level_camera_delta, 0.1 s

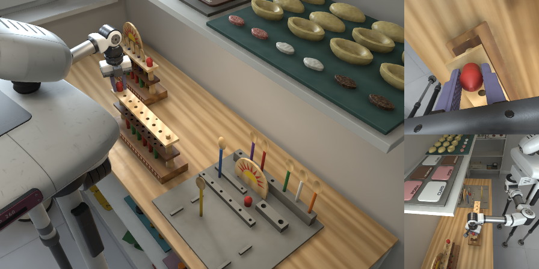R -320 898 1214, 1 100 0, 92 0 39, 29. Base. Camera 1101, 0 69 72, 100 0 0

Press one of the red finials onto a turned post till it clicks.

R500501500500500500471 B500500500
